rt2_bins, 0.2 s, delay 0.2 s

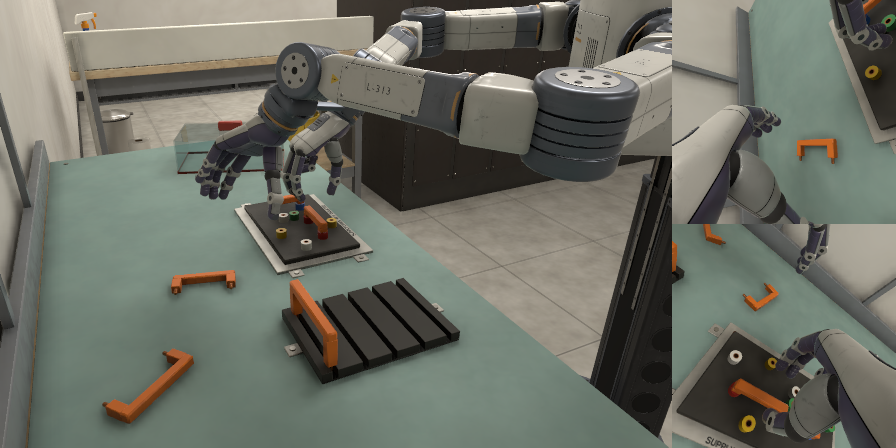R 606 147 95, 1 4 -100, 87 48 3, 45, tips 15 17 124, 24 77 125, 6 76 125, -10 40 66, -22 39 59. L 686 326 147, 19 32 -93, -77 64 6, 96, tips 16 19 119, 21 -112 121, 4 -113 122, -13 -113 118, -28 -109 99. Base. Camera 480 1031 470, 9 -89 -44, -100 -10 -1

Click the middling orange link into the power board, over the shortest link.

0 128 128 128 128 128 128 136 128 128 128 128 128 128 128 128 128 128 128 128 128 128 128 149 126 106 105 131 189 0 128 128 128 128 128 128 128 128 128 128 128 128 128 128 128 128 128 128
